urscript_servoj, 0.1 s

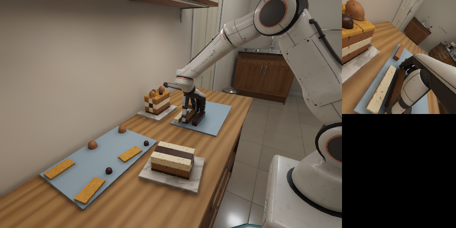R joints 18 35 97 -66 56 91, 626 -308 36, -1 -1 -100, 4 -100 1, 136, tips 21 -21 172, 30 150 176, 6 146 178, -18 145 173, -38 131 154. Torso joints 537. Base. Camera 261 506 509, 46 -75 -47, -85 -52 -1
servoj([0.3091, 0.6030, 1.6844, -1.1510, 0.9737, 1.5800])
rq_move(0)
set_thumb([0.021, -0.021, 0.172])
set_index([0.030, 0.150, 0.176])
set_middle([0.006, 0.146, 0.178])
set_ring([-0.018, 0.145, 0.173])
set_little([-0.038, 0.131, 0.154])
set_torso([0.537])
set_base([0.000, 0.000, 0.0000])

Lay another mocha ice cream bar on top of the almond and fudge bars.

set_thumb([0.021, -0.019, 0.173])
set_middle([0.006, 0.143, 0.178])
set_ring([-0.018, 0.142, 0.173])
set_little([-0.039, 0.134, 0.152])
set_base([0.000, 0.000, 0.0001])
